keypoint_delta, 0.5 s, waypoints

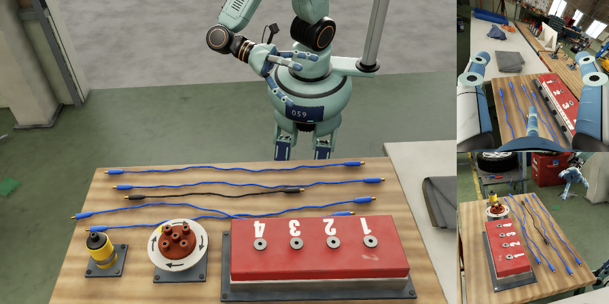R 150 607 911, 83 21 -52, -55 16 -82, 142, tips 0 -82 147, 71 41 147, -71 41 147. Base. Camera 960, -5 69 72, 100 7 0

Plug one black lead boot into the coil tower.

R498500500501500499501501499 B537428534
